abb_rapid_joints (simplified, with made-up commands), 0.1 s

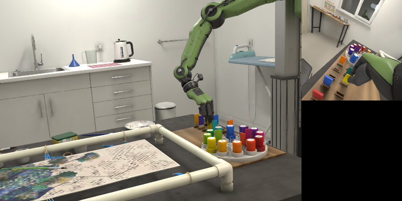R joints -59 61 56 51 55, 86 -559 69, 4 16 -99, 97 23 7, 0, tips 15 40 125, 16 55 126, 6 44 73, -10 41 65. Torso joints 832. Base. Camera 1370 -1036 450, -96 18 -21, 20 98 -7
MoveAbsJ [-59.0,61.1,55.9,51.4,54.8], v10, fine, tool0;
g_MoveTo 0.0;
Set_thumb [15.0,40.3,124.7];
Set_index [16.1,55.4,125.7];
Set_middle [6.4,43.7,73.1];
Set_ring [-9.7,40.5,64.9];
Set_torso [832.0];
Set_base [0.0,0.0,0.0];

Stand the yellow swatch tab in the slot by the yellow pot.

MoveAbsJ [-59.8,62.5,55.5,53.4,56.2], v80, fine, tool0;
g_MoveTo 0.4;
Set_thumb [15.9,49.7,121.8];
Set_index [16.9,49.0,123.3];
Set_middle [6.4,43.7,70.1];
Set_ring [-9.7,40.5,61.9];
Set_base [-0.2,0.0,0.0];
